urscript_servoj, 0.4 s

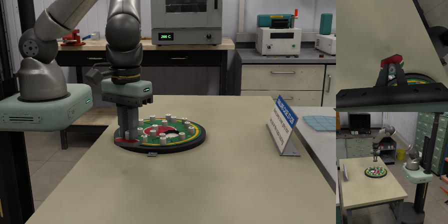R joints -1 44 -58 110 -132 -53 37, 400 -319 81, 0 0 -100, -89 46 0, 16. Torso joints 513. Base. Camera 599 -1070 354, -14 95 -28, 99 14 -2
servoj([-0.0240, 0.7754, -1.0050, 1.9277, -2.3058, -0.9266, 0.6380])
rq_move(218)
set_torso([0.513])
set_base([0.000, 0.000, 0.0000])

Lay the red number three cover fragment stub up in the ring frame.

servoj([-0.1332, 0.8020, -1.0711, 1.9582, -2.2492, -0.9574, 0.9470])
rq_move(255)
